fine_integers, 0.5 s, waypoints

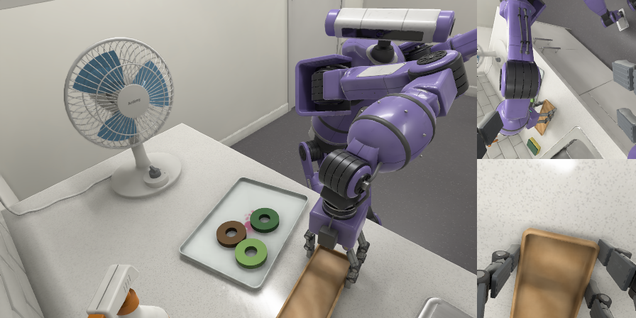R 560 -445 26, -1 -1 -100, 79 61 -1, 85. L 512 52 427, -37 -55 -75, 14 76 -63, 128. Camera 910 -714 618, -79 19 -58, 30 95 -10
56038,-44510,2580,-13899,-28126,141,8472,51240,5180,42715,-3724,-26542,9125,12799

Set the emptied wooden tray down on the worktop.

56109,-44314,1780,-13891,-28180,90,10987,51140,5201,42613,-3715,-26541,9116,12800
